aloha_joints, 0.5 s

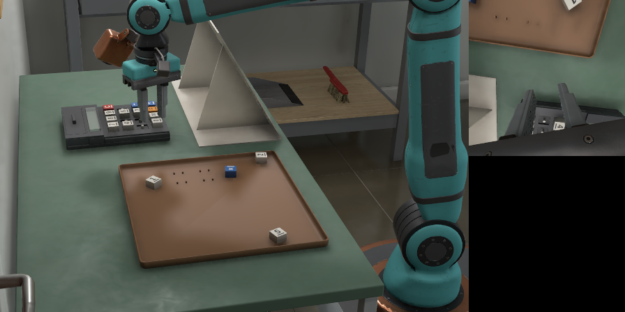R joints 12 2 100 -1 77 55, 666 -129 108, 0 -1 -100, 92 39 0, 31. Base. Camera 821 1364 791, -19 -86 -46, -98 21 2
[0.206, 0.043, 1.753, -0.009, 1.341, 0.964, 0.28, 0.000, 0.000, 0.000]

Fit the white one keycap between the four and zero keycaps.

[0.023, 0.056, 1.801, -0.005, 1.282, 0.853, 0.28, 0.000, 0.000, 0.000]
